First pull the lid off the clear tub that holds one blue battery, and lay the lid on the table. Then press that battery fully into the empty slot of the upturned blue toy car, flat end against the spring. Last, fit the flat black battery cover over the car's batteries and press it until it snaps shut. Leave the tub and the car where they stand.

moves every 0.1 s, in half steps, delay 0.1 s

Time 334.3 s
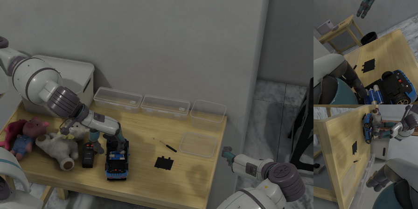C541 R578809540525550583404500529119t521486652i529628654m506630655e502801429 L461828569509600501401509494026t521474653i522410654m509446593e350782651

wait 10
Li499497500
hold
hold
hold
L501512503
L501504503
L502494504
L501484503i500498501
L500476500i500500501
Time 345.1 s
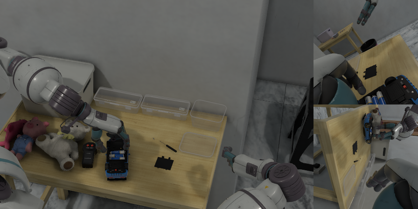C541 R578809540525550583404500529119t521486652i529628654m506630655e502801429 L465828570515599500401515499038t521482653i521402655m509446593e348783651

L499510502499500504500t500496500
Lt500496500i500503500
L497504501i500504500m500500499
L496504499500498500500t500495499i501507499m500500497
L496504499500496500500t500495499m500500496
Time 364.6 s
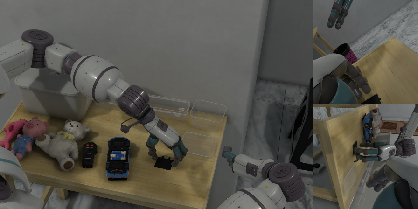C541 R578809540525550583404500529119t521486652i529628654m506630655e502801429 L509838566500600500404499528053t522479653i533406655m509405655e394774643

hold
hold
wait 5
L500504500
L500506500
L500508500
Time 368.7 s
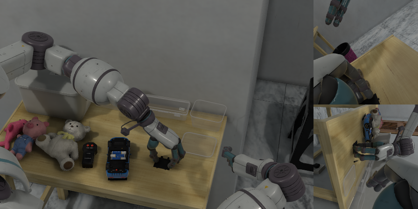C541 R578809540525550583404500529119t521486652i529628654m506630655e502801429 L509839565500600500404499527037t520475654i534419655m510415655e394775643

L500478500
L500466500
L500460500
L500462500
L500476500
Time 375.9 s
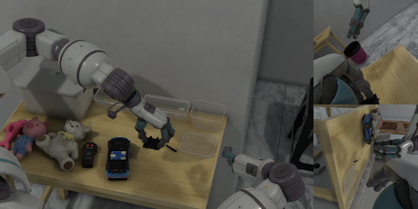C541 R578809540525550583404500529119t521486652i529628654m506630655e502801429 L497817569501600507401500517037t519474654i534419655m510415655e388764648

L398508524516474499500e444498517
L408510521514478500500e451496515
L421512516512482501500e458502512
L441514508e468504507
L458516505503496502500e475504505
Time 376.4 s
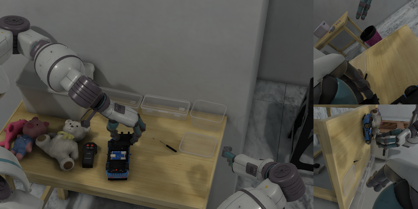C541 R578809540525550583404500529119t521486652i529628654m506630655e502801429 L474819574501598518400501498037t519474654i534419655m510415655e373764653

L480510501502498501500
L493504500
hold
hold
hold
hold
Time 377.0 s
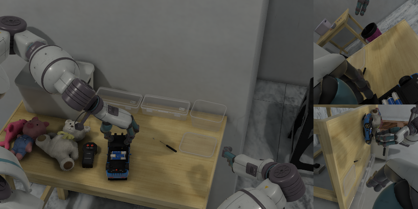C541 R578809540525550583404500529119t521486652i529628654m506630655e502801429 L470820575500598519400501497037t519474654i534419655m510415655e370765653

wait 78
L500512486
L499522470503498499500
L498528464
L500526468503498499500
L499520477
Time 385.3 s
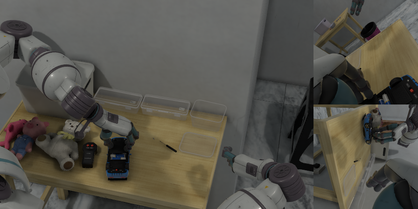C541 R578809540525550583404500529119t521486652i529628654m506630655e502801429 L470825569500598520400501496037t519474654i534419655m510415655e374769651

L499512484
L500504493
L500502493
L500500493
L500500493
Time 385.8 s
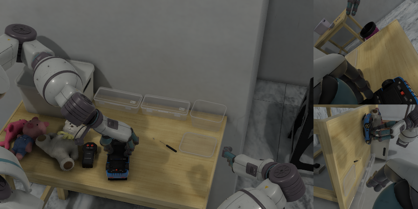C541 R578809540525550583404500529119t521486652i529628654m506630655e502801429 L470827566500598521400501496037t519474654i534419655m510415655e378772650

L501502496
L499504497
L500504500497500501500
L500502500494500501500
L500502500494500501500e492494504
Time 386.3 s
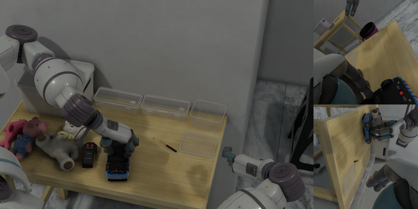C541 R578809540525550583404500529119t521486652i529628654m506630655e502801429 L470827565500598520400501496037t519474654i534419655m510415656e378772649

L501502498493500500500e492494504
hold
L500500500494500501500
L500500500493500500500
hold
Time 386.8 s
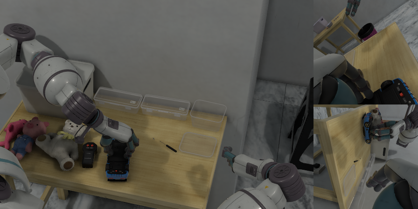C541 R578809540525550583404500529119t521486652i529628654m506630655e502801429 L470828565500599514400500495037t519474654i534419655m510415656e376771650

L499500502
L500500500498500499500
hold
hold
hold
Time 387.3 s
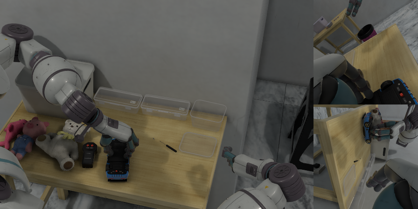C541 R578809540525550583404500529119t521486652i529628654m506630655e502801429 L470828565500599512400501495037t519474654i534419655m510415656e375772651

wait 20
Lt503483497i499506498m499508497
Lt503489498i499501499m499504498
Lt503497500i499494500m499498499
Lt503500500i499491500m500495499
Lt502502500i500491500m500495499
hold
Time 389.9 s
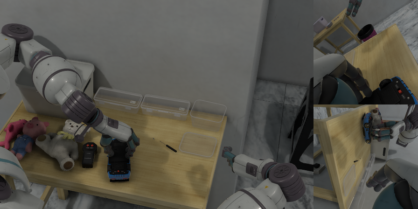C541 R578809540525550583404500529119t521486652i529628654m506630655e502801429 L470828565500599512400501495042t521473654i533411655m509410654e375772651

Lt500501500i500498500m500499500
hold
L500496500i500501500
L500488500
L498484503497502501500t500496500i500503500m500503500
L495488511492504502500t500494500i500505500m500505500
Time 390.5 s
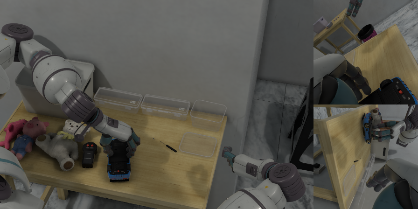C541 R578809540525550583404500529119t521486652i529628654m506630655e502801429 L470827565500599512400501495045t521474654i534409655m509409654e375771651

L492494519487504501500t500492500i500508500m500507500
L491500523483504500500t500491500i500509500m500509500
L492502522484504499500t500495500i500506500m500510500
L495506514490502500500t500496500i500506500m500505500
L498508503t500496500i500505500m500504500
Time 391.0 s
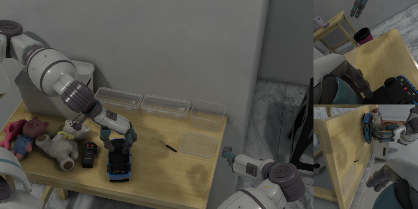C541 R578809540525550583404500529119t521486652i529628654m506630655e502801429 L468825569500600501400500499023t522464654i534420655m509421655e363769654

L501510498t500496499i500503499m500501499
R500500500 L501510498t500499500i500502500m500501500
L500510500t500499500i500501500
L498510499t500495499i500503500m500502500
L499508497t500499500i500501500m500500501
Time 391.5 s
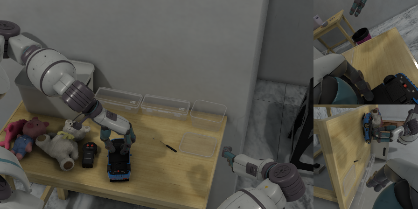C541 R578809540525550583404500529119t521486652i529628654m506630655e502801429 L468828569500600500400500499017t522461653i534424655m509423654e362770653

L501508496m500501500
Li500499500
L501510496i500498500
L501512496
hold
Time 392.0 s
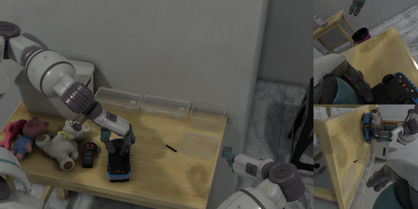C541 R578809540525550583404500529119t521486652i529628654m506630655e502801429 L468828568500600500400500499015t520460653i533425654m509424654e363771653

L499512497
R502502501 Lt503500500
Li501498501
Lt504500500
hold
Lt505500501
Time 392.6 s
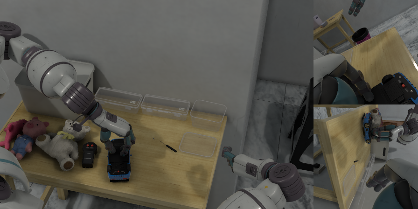C541 R578809540525550583404500529119t521486652i529628654m506630655e502801429 L468828568500600500400500499015t520460653i534425655m509424654e363771653

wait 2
Lt505500501
Li500498501
hold
Lt505501500
hold
